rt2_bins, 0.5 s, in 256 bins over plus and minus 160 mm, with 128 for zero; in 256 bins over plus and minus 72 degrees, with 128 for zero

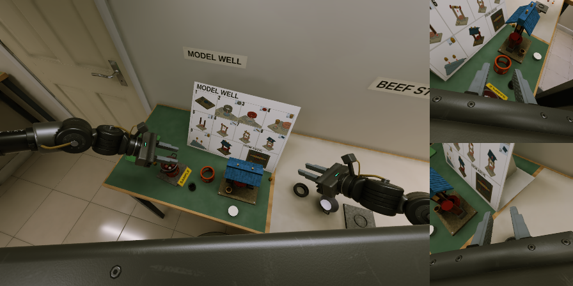R 373 -343 140, 67 43 -60, 54 -84 0, 31. L 437 127 171, 2 -84 -54, -100 -2 0, 41. Base. Camera 121 -3 709, 56 -3 -83, -5 -100 0

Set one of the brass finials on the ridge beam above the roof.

0 128 128 128 128 128 128 182 151 209 94 129 128 151 161 128 128 128
